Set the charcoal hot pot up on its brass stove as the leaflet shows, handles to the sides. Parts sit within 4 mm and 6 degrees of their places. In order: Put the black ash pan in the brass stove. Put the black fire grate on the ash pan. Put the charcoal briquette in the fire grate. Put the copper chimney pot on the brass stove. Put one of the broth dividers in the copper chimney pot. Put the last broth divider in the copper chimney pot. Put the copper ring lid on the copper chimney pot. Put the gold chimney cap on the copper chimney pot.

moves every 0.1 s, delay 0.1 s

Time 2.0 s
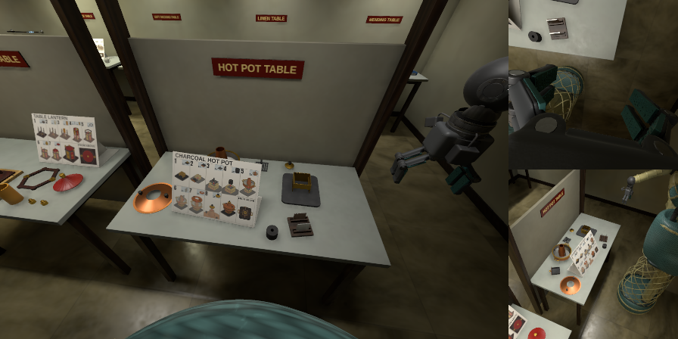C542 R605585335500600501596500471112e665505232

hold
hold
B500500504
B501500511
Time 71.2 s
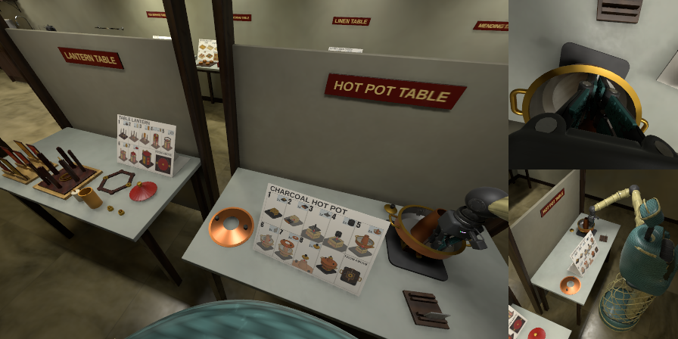C542 R666665338500600501406500534002e683550233

hold
hold
hold
hold
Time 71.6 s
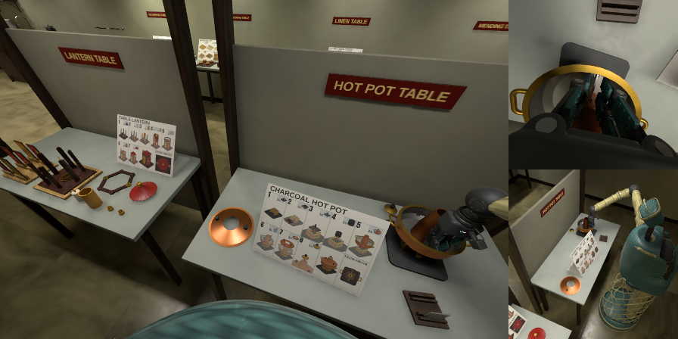C542 R666665338500600501406500534020e683550233

hold
hold
R500487500e501500492
R499475498500503500500
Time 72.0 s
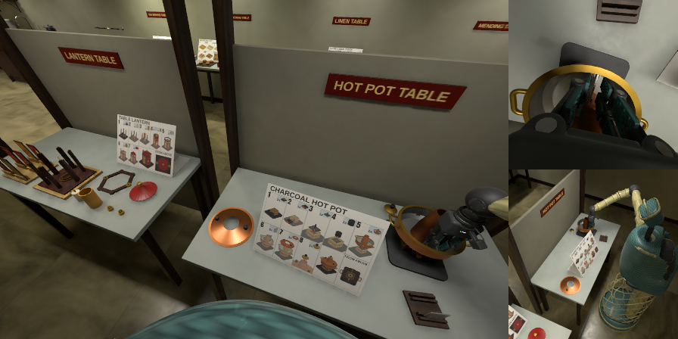C542 R666663337500600501406500534020e683550232

R495470490500512500500
R491472480500522500536
R486485467499528500500e504512460
R483500457499531500500
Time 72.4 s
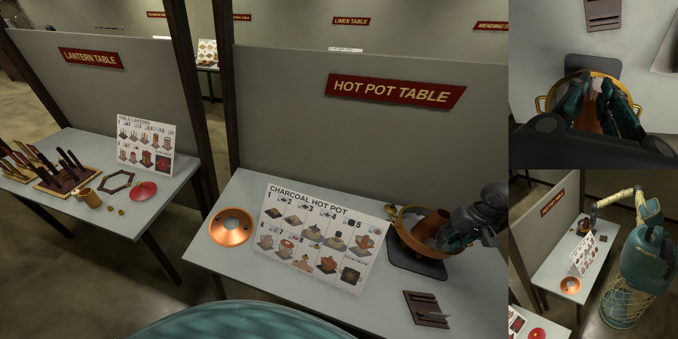C542 R662652329500600501420500560041e684551218

R482511452499533500500
R482515453499534500500
R481518455499533500500
R481520457499532500500
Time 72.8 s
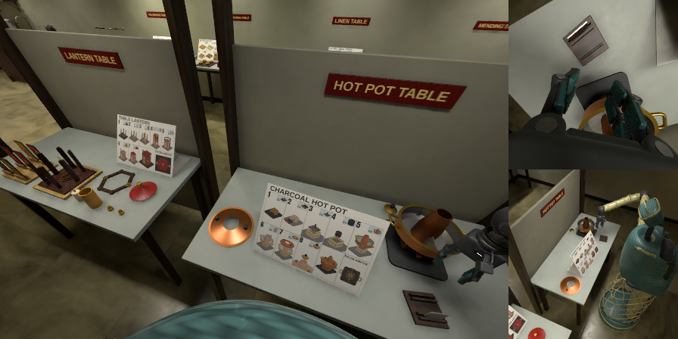C542 R655658309500600500459500591056e684569196

R483523458500532500500
R484526459500531500500e483563453
R488525469499526500500e486540468
R492522481499519500500
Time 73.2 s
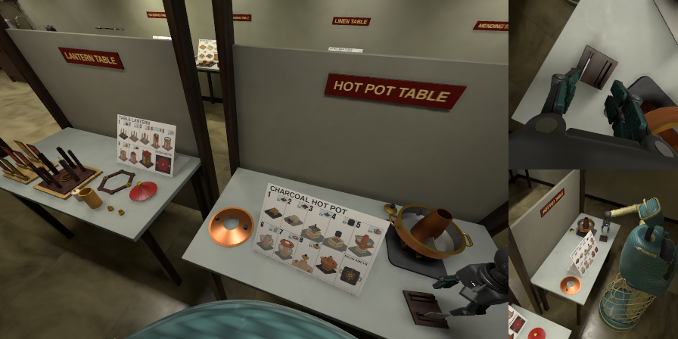C542 R648669292500600501503499600056e678595177

R495513493499510500500
hold
R499499500
R500499500500500500500
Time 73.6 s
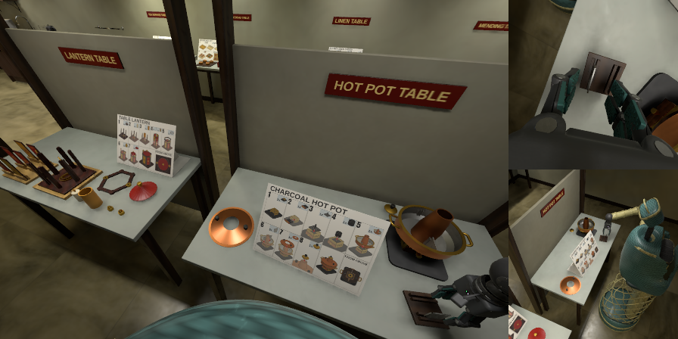C542 R648672290500600500512500599056e678597174

R500500500
hold
hold
hold
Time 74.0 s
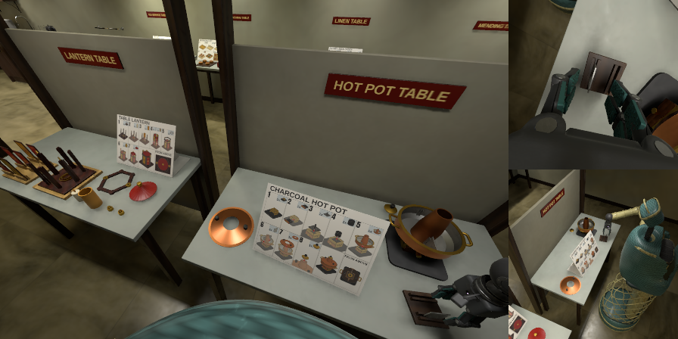C542 R647673290500600500512500599056e677597174

R499511499499500500468
R499522498
R499522499
R499516499
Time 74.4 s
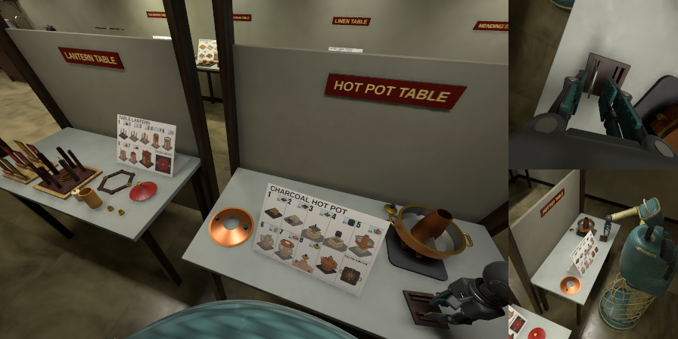C542 R647680289500600499512501599024e679593177

R499508499
hold
hold
R500500500500501500476
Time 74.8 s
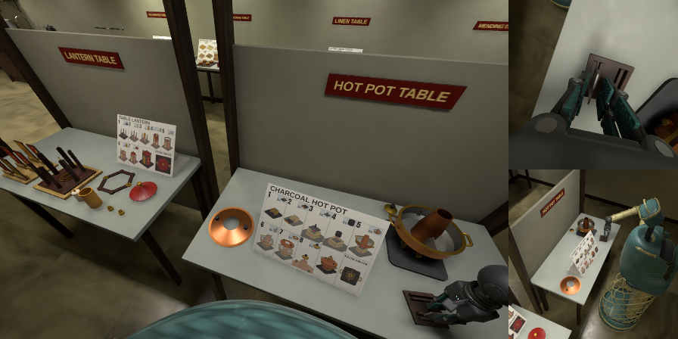C542 R647682289500600499512501599024e679592178

hold
hold
hold
hold
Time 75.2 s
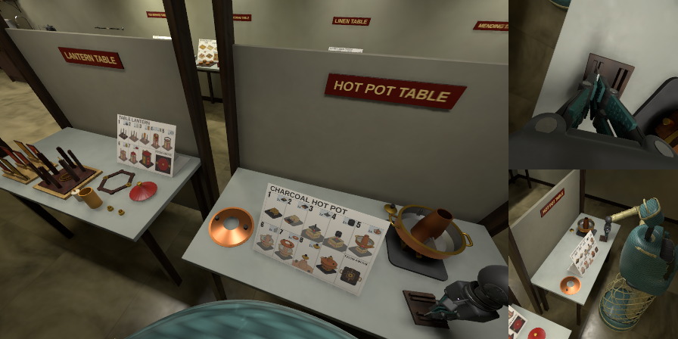C542 R647682289500600499513501599002e679592178

hold
hold
hold
hold
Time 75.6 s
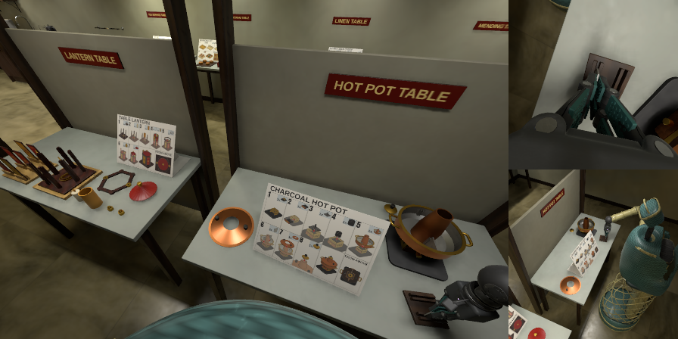C542 R647682289500600499513501599002e679592178

hold
R499487500
R500473501500501499500e495513489
R501464506500509500500e497509496
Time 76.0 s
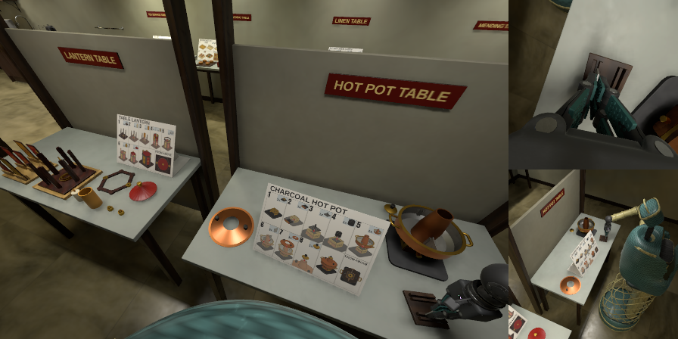C542 R647676289500600499514500599002e678595175

R503459512500518500500e502497506
R507457521499524500500e509479520
R510458529499528500500
R512460534500529500500
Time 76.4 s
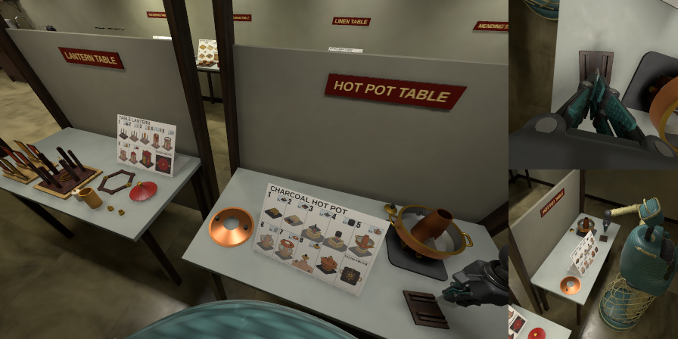C542 R650658298500600499547501588002e681587183

R512461535500529500500
R512462535500529500500
R513464537500529499500
R514465538500529499500
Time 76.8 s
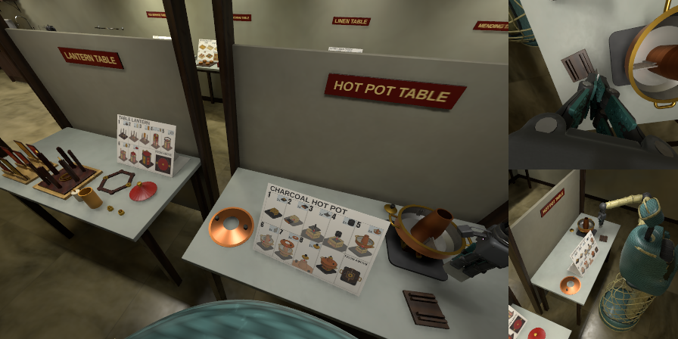C542 R656642314499600499581501559002e684562199

R514465538500529499500e498459533
R514466538501529499500
R514466539501529500500
R514467540501529500500
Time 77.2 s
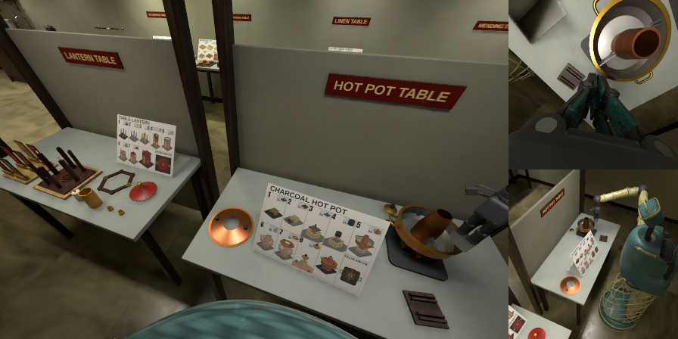C542 R663627331499600499598501518002e682544215

R514468541500529499500
R515471542500529499500e489471538
R515474543500528499500e488476539
R516481545500519499500e487480542
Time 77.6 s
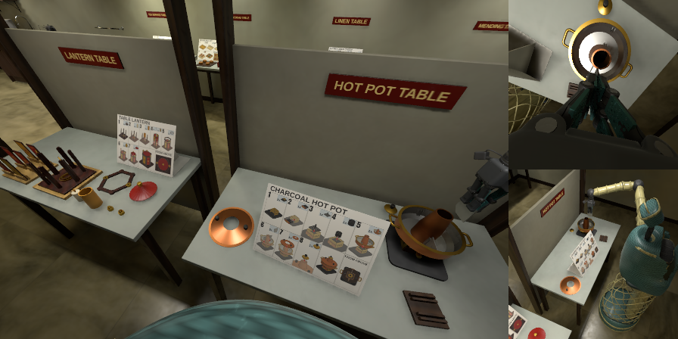C542 R670614349499600499597501474002e678531232

R517489547501510499500e487486545
R516507544e490498544
R514524537
R510540525
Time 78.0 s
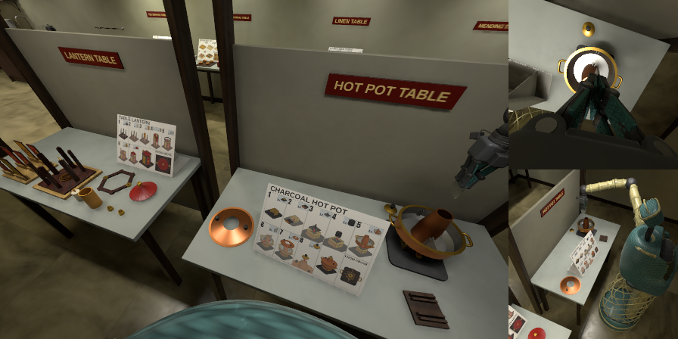C542 R677616368499600499594500465002e673528252

R506549514
R502552505e503521515
R500550500e504521510
R500542498e503517507
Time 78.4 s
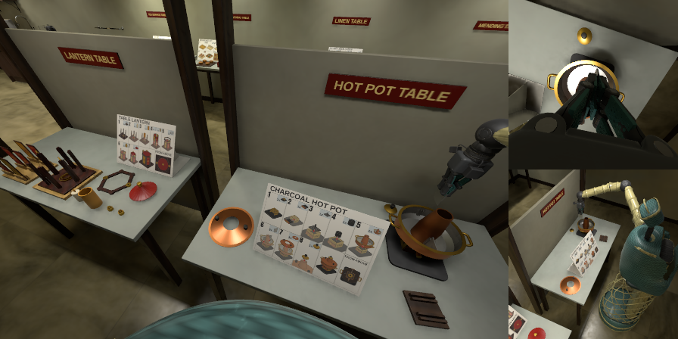C542 R678637373500600500594500465002e672536261

R499530497e502512505
R499516498500500500500e501506502
Re500501501
hold
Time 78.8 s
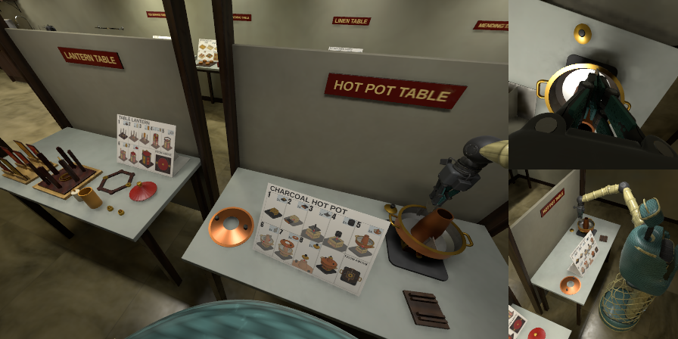C542 R678646373500600500594500465002e673539263

R499499499
hold
hold
hold
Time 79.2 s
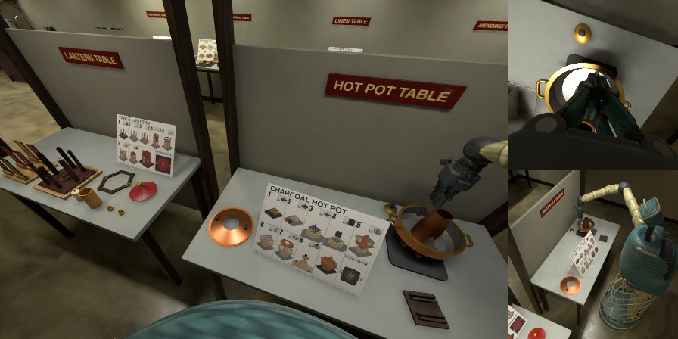C542 R678646373500600500594500466002e673539263

hold
hold
hold
hold
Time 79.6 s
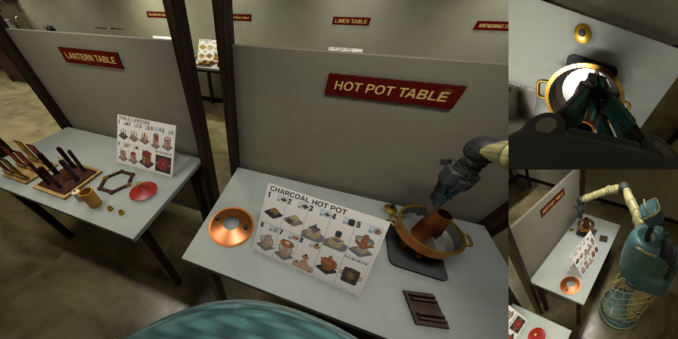C542 R678646373500600500594500466002e673539263

hold
R497504495
R495510491501500499500
R496515493
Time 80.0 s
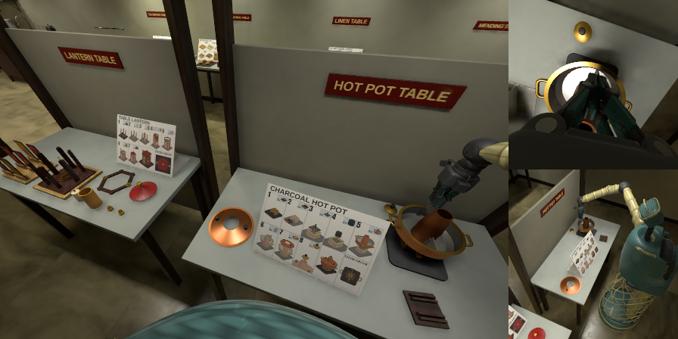C542 R677648371500600501594500466002e673539261

R498519497e502509502
R499522499e502512505
R499522500e501511506
R499520499
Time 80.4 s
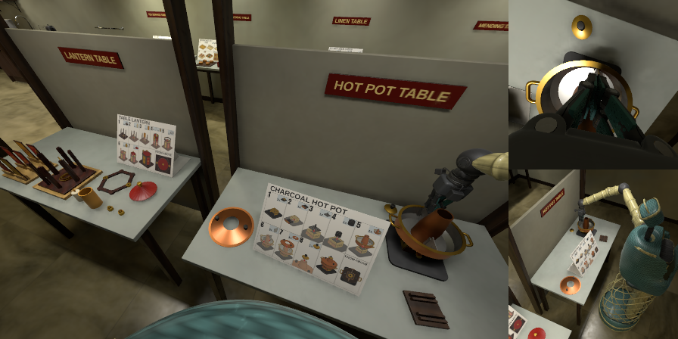C542 R677658370500600500594500466002e674544263

R499516499
R499512500
R499509500
R499505500
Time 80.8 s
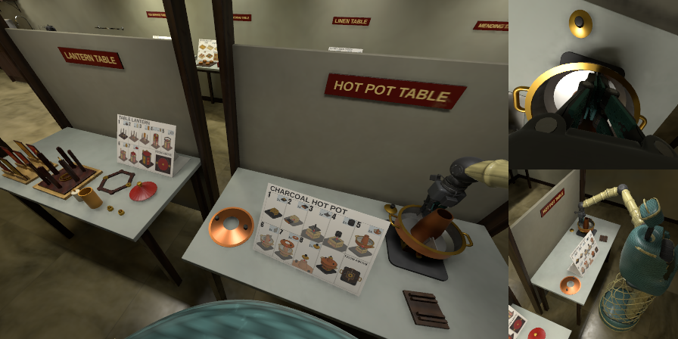C542 R677664370500600501594500466002e674546265

hold
hold
hold
hold
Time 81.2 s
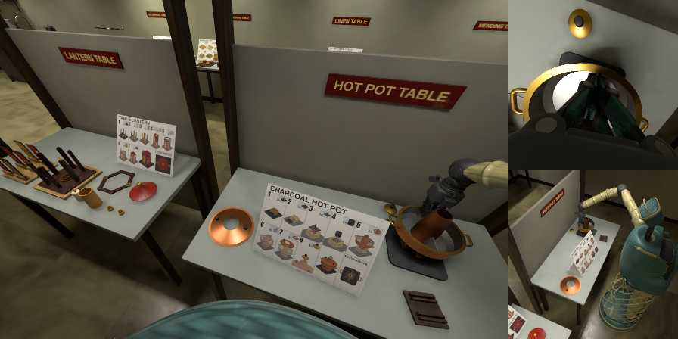C542 R677665370501600501594500466002e674546266

R500499500500500500514
hold
hold
hold
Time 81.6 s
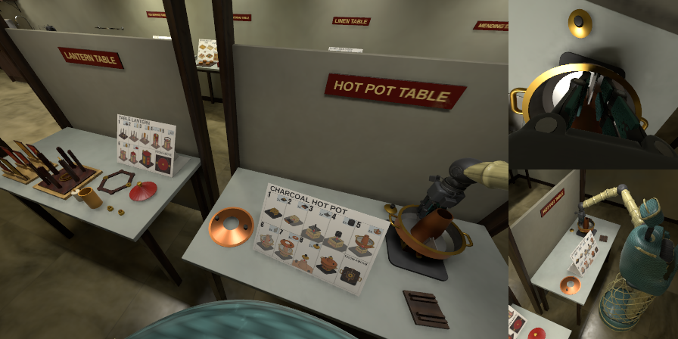C542 R677665370500600501594500466020e674546266

hold
hold
hold
R499486500
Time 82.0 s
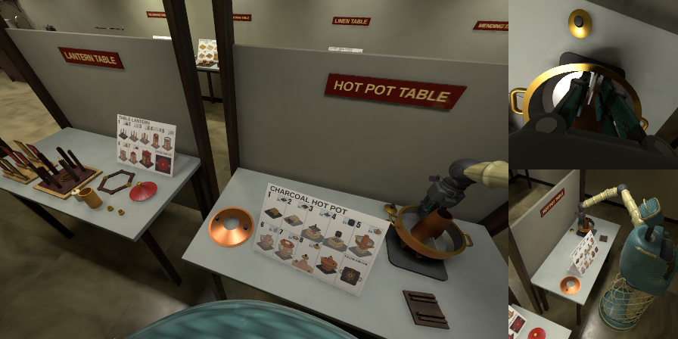C542 R677665370500600501594500466020e674546266

R498471501e500488492
R492459505e498483493
R484456510499500500530e495482499
R474459519e490481509
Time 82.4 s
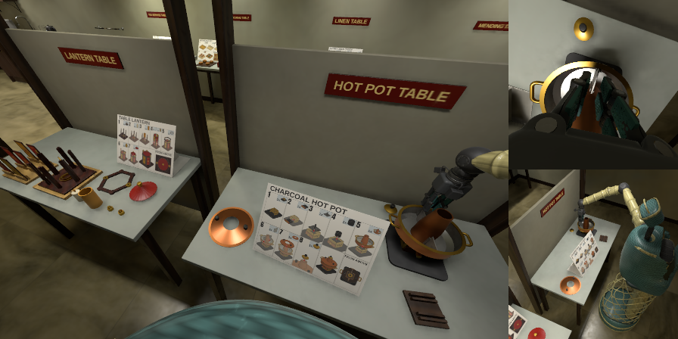C542 R674649372500600501594500466026e673540263

R466466526e486482519
R461475529e483484525
R458480530e481487530
R455485531500499500500e480490531
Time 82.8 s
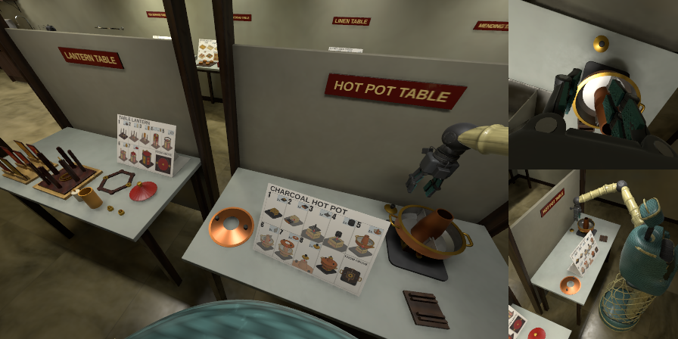C542 R658637384501600500594499466050e666532273

R454489531e479492531
R454492530e478494532
R453494530e477495532
R453496529e476497532
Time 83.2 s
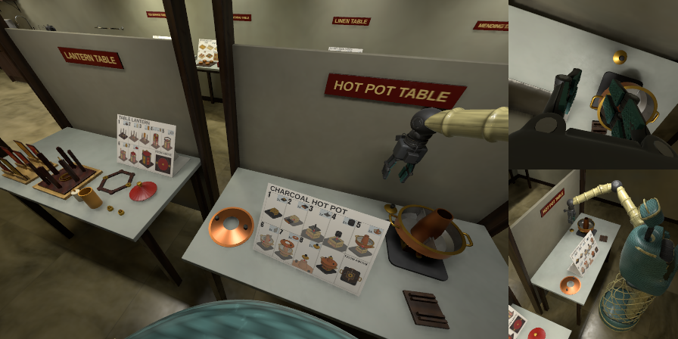C542 R637633398501600500594499466050e656530288

R452497528e475498531
R451499526e474499530
R450499525e473499529
R450501523e472499528
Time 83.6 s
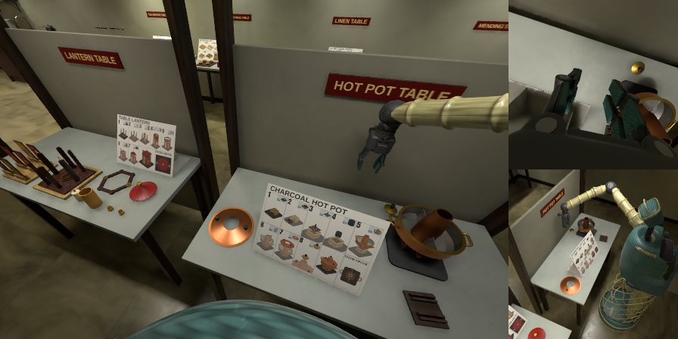C542 R616632409501600500594499466050e644529302

R449502521e472500527
R448503519e472501525
R448503516e471501524
R447504513e471501523
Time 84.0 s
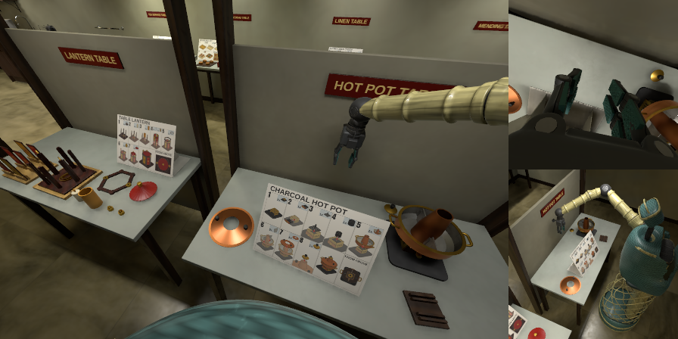C542 R593634418501600500594499466050e631529314

R446505511e471502522
R446506508e471502520
R445506505e470500518
R445506502e470500517
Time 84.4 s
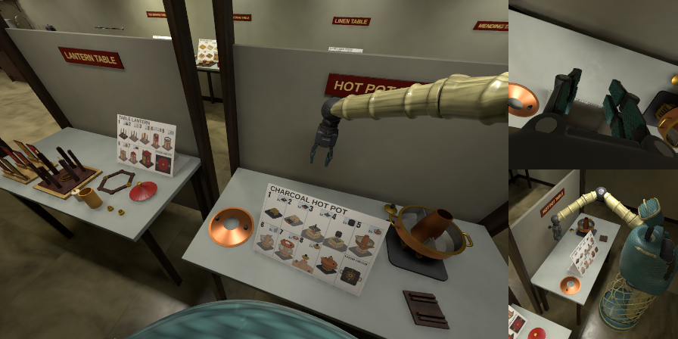C542 R569637422501600500594499466050e617530323

R445507499500499500500e471500515
R446508496e471500514
R446508494e470499513
R446508491e472499511
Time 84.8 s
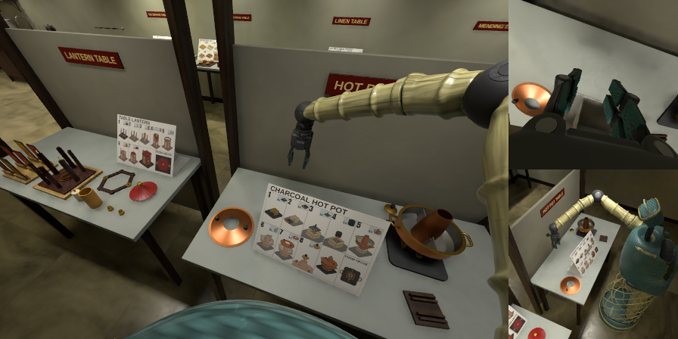C542 R545640420501600500594499467050e603530330

R447508488e472499510
R448509486e472499509
R448510484e471500509
R449510483
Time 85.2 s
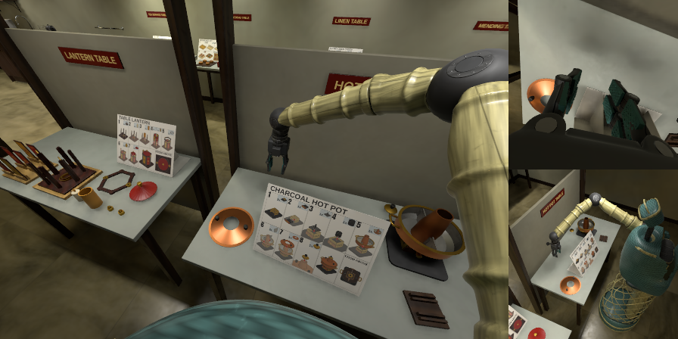C542 R522644414501600500594499467050e590529335

R449511480500499501500
R449512479e470501507
R450512478e469502507
R452513477e468502506
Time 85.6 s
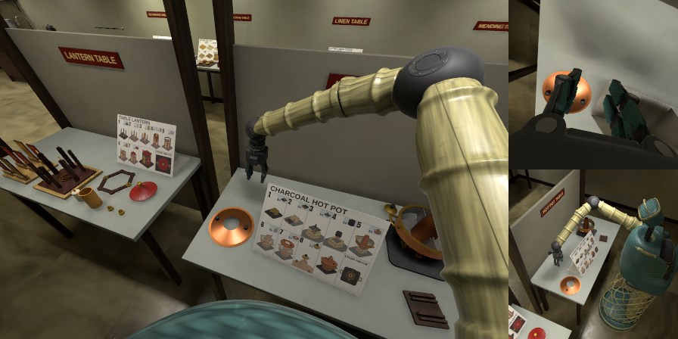C542 R499650405500600500595500468050e576529338

R452515477e467503505
R453517476e466505505
R454518476e465506504
R455521476e465509504
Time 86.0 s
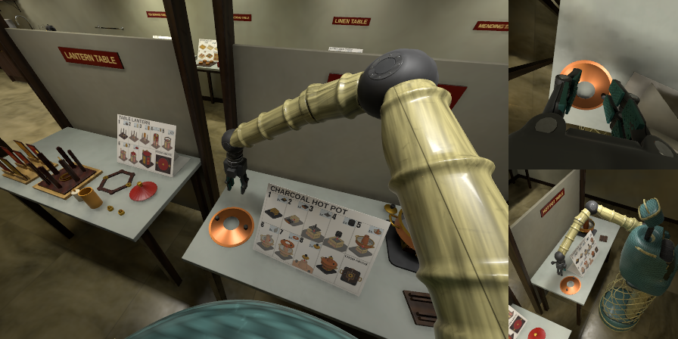C542 R478657395500600500595500468050e560531340

R457524477e465512504
R461530479e468518505
R467534481e481532509
R478532487e499543512
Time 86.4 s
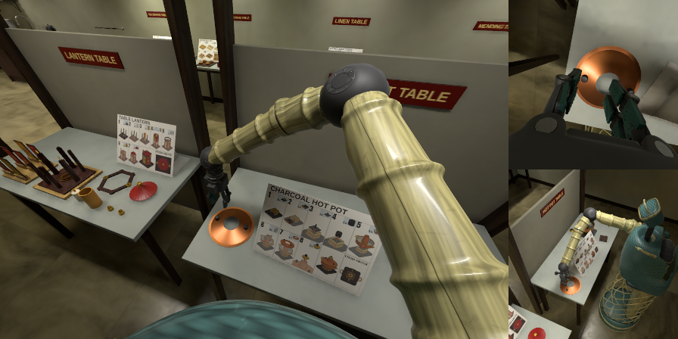C542 R461670386501600500595499468050e547541343

R490527494e504535509
R498516498e502517504
hold
hold
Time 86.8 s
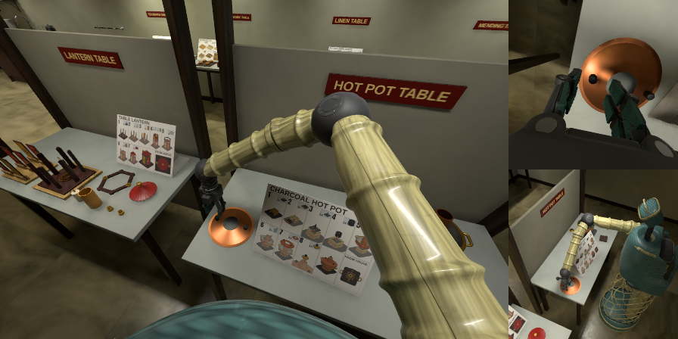C542 R458678384500600500595500468050e548550345

hold
hold
hold
hold
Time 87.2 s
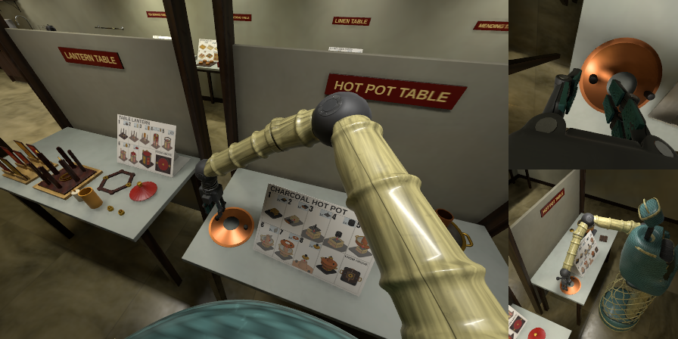C542 R458678384500600500595500468050e548550345

hold
R500500499
hold
hold
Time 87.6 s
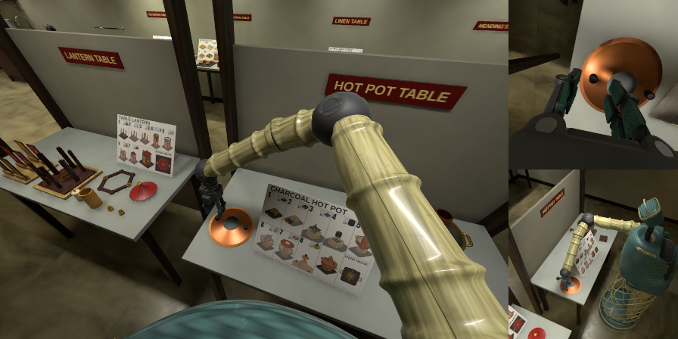C542 R458678384500600500595500468050e548550345

hold
R500510499500500500483
R501521499501500500500e502520504
R500526499e508529505
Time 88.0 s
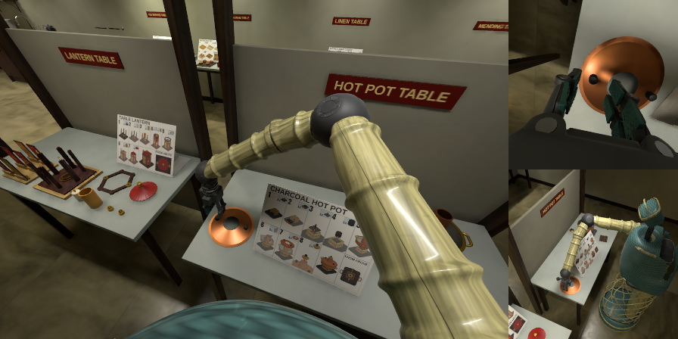C542 R458683383500600500595500468038e548554346

R501525500501501500500e504526504
R500519499
R499514498
R500507499500500500500
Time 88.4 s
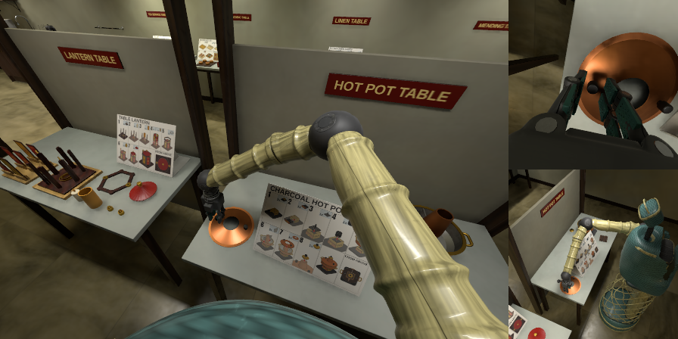C542 R458691383500600501594500467033e548562347

R501503500
hold
R500500500500500500467
hold
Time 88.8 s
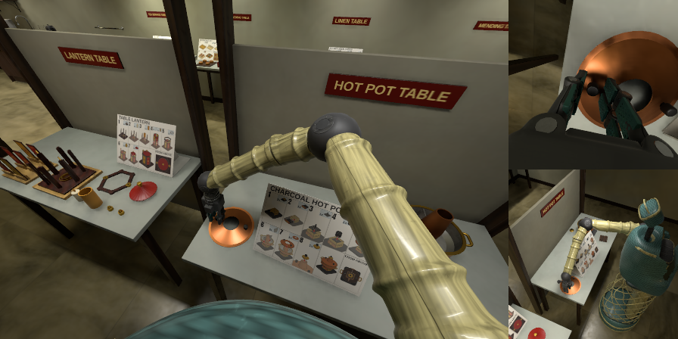C542 R458692383500600501594500467032e548562347

hold
hold
hold
hold
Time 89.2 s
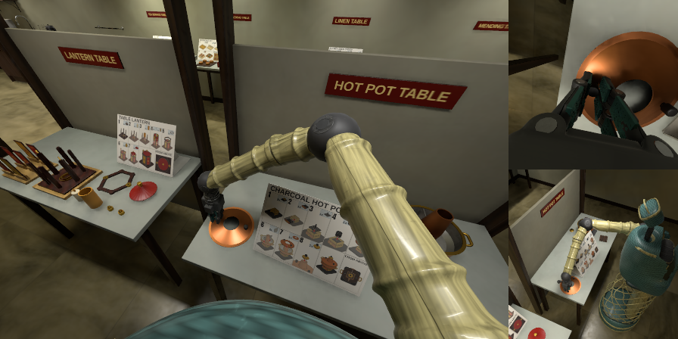C542 R458692383500600501594500467016e548562347

hold
hold
R500486500
R500470500e507480498
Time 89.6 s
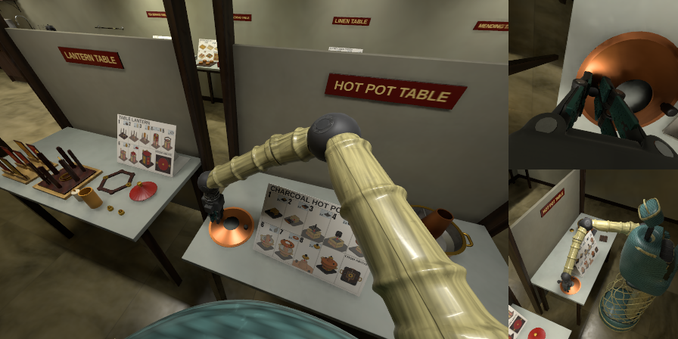C542 R458690383500600501594501467016e549561347

R501455500e510473497
R501447499e511468495
R502444499e511464493
R503443499e512464492
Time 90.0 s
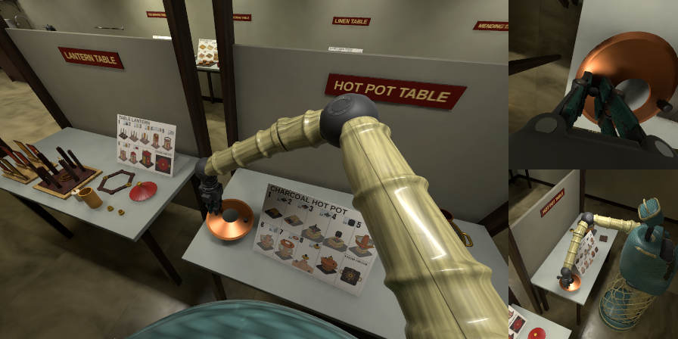C542 R459669383499600501594501467016e554547345

R504444497e513466491
R505444497e514467490
R506444496e514468489
R508445496e515469488
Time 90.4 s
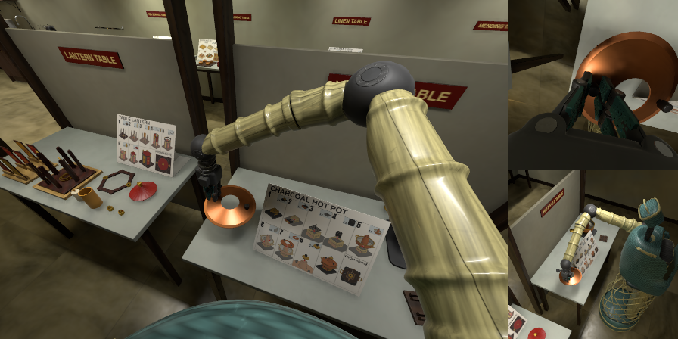C542 R461644382500600501594501467016e561532340

R509446494e516470487
R511445493e518469486
R515447491e520470485
R517447491e522471483
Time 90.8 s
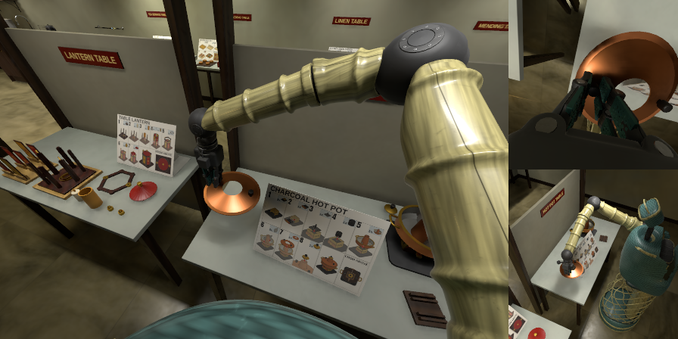C542 R467622378500600501594501467016e570519334

R521450488e524472481
R525452486e527473480
R529455483e531476479
R534460481e535478477
